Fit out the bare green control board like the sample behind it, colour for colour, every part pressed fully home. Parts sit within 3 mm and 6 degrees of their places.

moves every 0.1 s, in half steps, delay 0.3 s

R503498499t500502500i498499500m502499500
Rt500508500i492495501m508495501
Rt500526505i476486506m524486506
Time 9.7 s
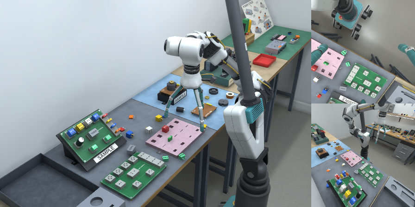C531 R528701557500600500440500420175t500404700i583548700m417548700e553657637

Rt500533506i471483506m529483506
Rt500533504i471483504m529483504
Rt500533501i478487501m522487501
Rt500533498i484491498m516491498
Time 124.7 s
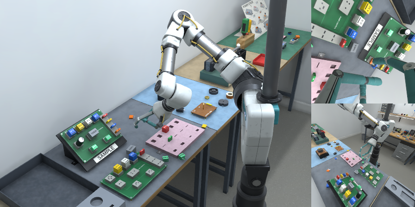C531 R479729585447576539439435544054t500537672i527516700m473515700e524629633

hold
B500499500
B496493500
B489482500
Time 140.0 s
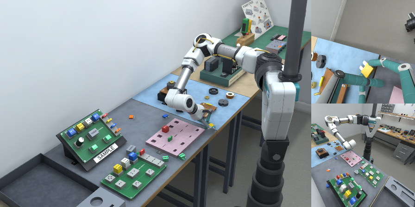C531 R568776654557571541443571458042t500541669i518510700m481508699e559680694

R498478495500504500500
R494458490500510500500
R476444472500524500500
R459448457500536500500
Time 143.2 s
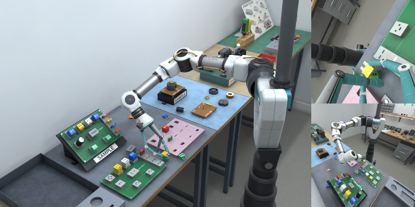C531 R502765578557571458443571542043t500541669i518511700m482510700e531686661

B519529499
B511517500
hold
hold
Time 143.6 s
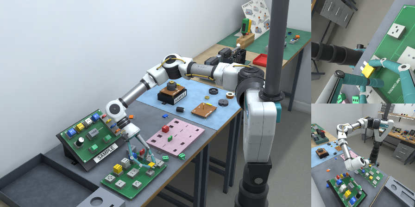C531 R488765560557571458443571542043t500541669i518511700m482510700e517686644

R504498506
hold
hold
hold
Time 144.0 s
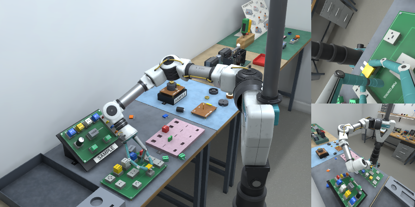C531 R486765559557571458443571542043t500541669i518511700m482510700e514686641

hold
hold
hold
hold
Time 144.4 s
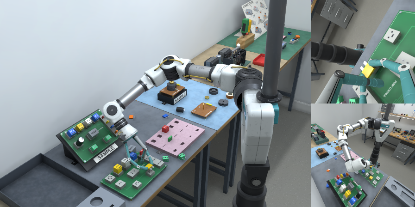C531 R486765559557571458443571542043t500541669i518511700m482510700e514686640

R507510490
R510520485500498500500
R510520485
R504510491
hold
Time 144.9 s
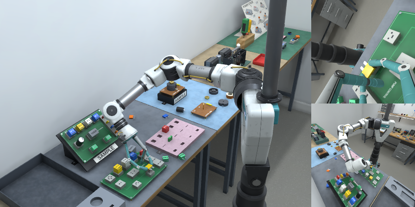C531 R486765558557571458443571542043t500541669i518511700m482510700e514686640

hold
hold
hold
hold
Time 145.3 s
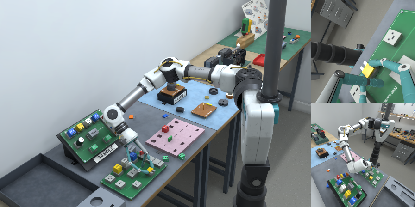C531 R487768557557571459443571542043t500541669i518511700m482510700e513688639

R503498495
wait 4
Ri504502500m496502500
Ri505503500m495503500
Ri506503500m494504500
Ri502501500m498501500
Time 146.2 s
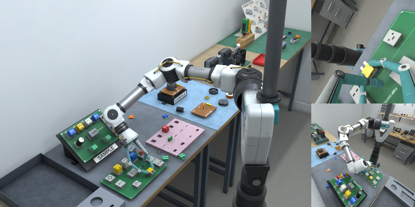C531 R487768556557571458443571542043t500541669i518511700m482510700e513688638

Ri498499500m501499500
Rm503498500
hold
hold
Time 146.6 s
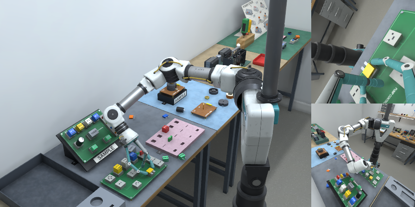C531 R487768556557571458443571542052t500541669i524514700m476514700e513688638

hold
R500500500497500496500
R499502502496502496500
R498504504495502493500
R498502504
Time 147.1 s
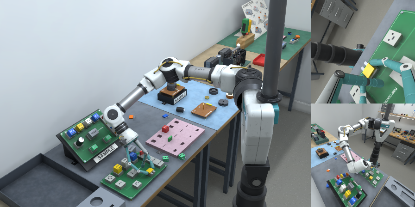C531 R487768556557571458443571542047t500541669i521512700m479512700e513688638

R500502500
hold
hold
hold
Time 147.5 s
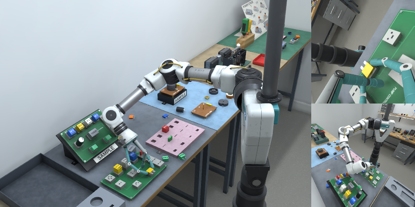C531 R487769557559567456446574540047t500541669i521512700m479512700e513691638

Ri496498500m504498500
hold
hold
Ri495497499m505498499
Ri492497498m507498498
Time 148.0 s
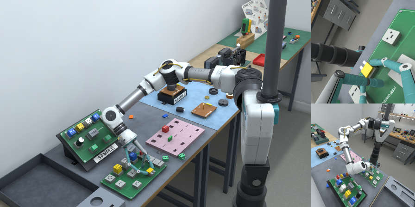C531 R487769557559567456446574540045t500541669i520511700m480511700e513691638

Ri490497497m509498497
Ri489497497m510498497
Ri488498497m511499497
Ri486499496m513499496
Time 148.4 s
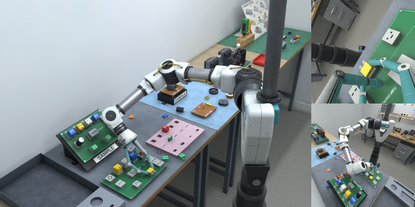C531 R487769557559567456446574540043t500541669i519509700m481510700e513691638

hold
hold
R503480499504500506500
R504464502509500513500
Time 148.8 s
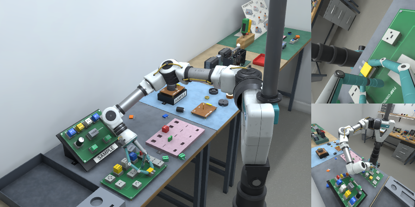C531 R487769557559567456446574540042t500541669i518509699m481510699e513691638

R505454507520500528500
R509458513530502539500
R510468521536500549500e527406536
R512476526540500554500e528404529
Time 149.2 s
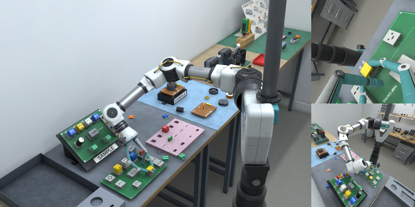C531 R487766557556572458442570542042t500541669i518509699m481510699e514688639

R512484526541500556500e524408519
R512490526541500556500e519412507
R513494529541500556500
R513494529542500554500
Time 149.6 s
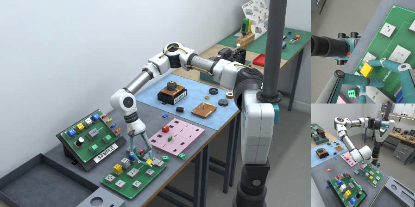C531 R487762563527594480424534556042t500541669i518509699m481510699e519668646

R513498527542500554500
R513500527544500555500
R512504526541500556500
R510504525541500556500
